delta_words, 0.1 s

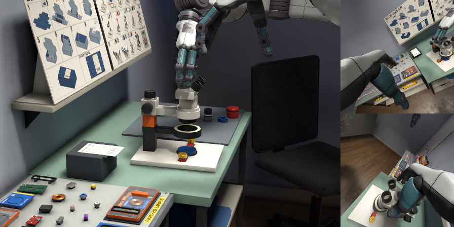R 63 401 1667, -2 100 -2, -21 -2 -98, 102, tips 21 -3 153, 30 119 155, 5 119 155. L 151 236 1269, 0 100 0, 98 0 -22, 119, tips 22 14 152, 30 -130 154, 6 -130 154. Base. Camera 662, 0 30 96, 100 -1 0

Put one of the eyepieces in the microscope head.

R right 1 up 37 tipaway 0 close 1i500500500m500500500 L right 0 B500500500
